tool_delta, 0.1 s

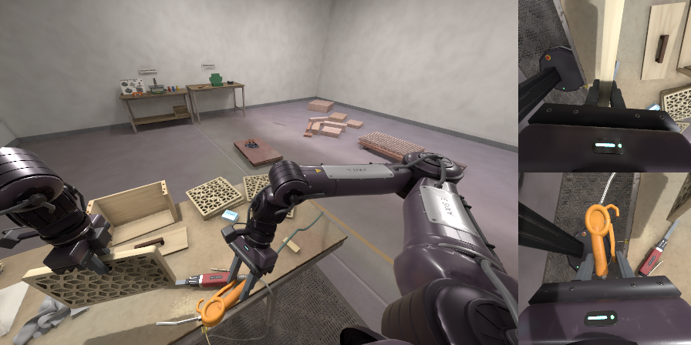R -49 457 184, -36 82 -44, -68 10 73, 41. L -379 430 220, 2 100 0, -22 0 98, 18. Base. Camera 730, 0 57 82, 100 0 0

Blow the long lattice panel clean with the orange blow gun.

R500500499500500500491 L498504499500500444482 B500500500
